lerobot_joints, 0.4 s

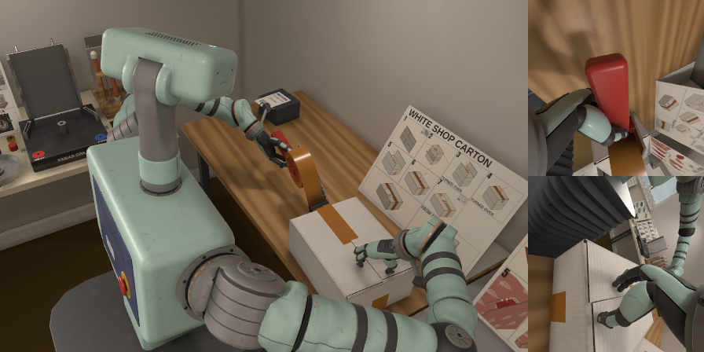R joints 65 52 -66 92 -86 73 68, 458 -104 127, 19 17 -97, -60 80 2, 49, tips 12 10 104, 18 71 105, 3 72 105. L joints 43 82 -66 86 -34 49 -110, 502 334 144, 46 -89 5, 1 6 100, 16, tips 9 -25 104, 19 -51 105, 3 -55 105. Torso joints 273. Base. Camera -122 -609 997, 38 67 -64, 87 -49 0
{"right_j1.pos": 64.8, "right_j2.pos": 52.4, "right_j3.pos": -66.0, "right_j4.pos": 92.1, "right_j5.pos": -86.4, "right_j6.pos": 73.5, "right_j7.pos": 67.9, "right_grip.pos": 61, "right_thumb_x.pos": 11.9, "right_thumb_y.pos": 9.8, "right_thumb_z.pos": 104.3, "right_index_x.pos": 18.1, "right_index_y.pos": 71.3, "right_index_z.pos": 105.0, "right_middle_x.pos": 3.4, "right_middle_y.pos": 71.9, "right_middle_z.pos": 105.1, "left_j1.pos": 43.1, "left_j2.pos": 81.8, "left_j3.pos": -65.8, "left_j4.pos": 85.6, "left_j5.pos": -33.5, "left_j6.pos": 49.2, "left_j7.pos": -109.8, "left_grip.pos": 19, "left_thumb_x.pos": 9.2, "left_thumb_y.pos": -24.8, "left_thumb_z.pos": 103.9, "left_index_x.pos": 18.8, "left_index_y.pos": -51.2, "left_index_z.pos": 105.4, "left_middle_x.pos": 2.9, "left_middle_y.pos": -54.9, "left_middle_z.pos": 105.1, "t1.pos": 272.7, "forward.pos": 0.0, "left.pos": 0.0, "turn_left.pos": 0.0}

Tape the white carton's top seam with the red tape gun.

{"right_j1.pos": 64.6, "right_j2.pos": 52.0, "right_j3.pos": -66.0, "right_j4.pos": 91.3, "right_j5.pos": -86.2, "right_j6.pos": 73.5, "right_j7.pos": 67.2, "right_grip.pos": 65, "right_thumb_x.pos": 13.0, "right_thumb_y.pos": 6.7, "right_thumb_z.pos": 104.5, "right_index_x.pos": 18.1, "right_index_y.pos": 71.9, "right_index_z.pos": 105.1, "right_middle_x.pos": 3.4, "right_middle_y.pos": 72.1, "right_middle_z.pos": 105.2, "left_j1.pos": 36.9, "left_j2.pos": 72.6, "left_j3.pos": -61.9, "left_j4.pos": 74.3, "left_j5.pos": -28.2, "left_j6.pos": 58.2, "left_j7.pos": -121.0, "left_grip.pos": 1, "left_thumb_x.pos": 21.0, "left_thumb_y.pos": -61.8, "left_thumb_z.pos": 83.9, "left_index_x.pos": 16.4, "left_index_y.pos": -26.3, "left_index_z.pos": 92.5, "left_middle_x.pos": 3.8, "left_middle_y.pos": -40.1, "left_middle_z.pos": 99.2, "t1.pos": 272.7, "forward.pos": 0.0, "left.pos": 0.0, "turn_left.pos": 0.0}
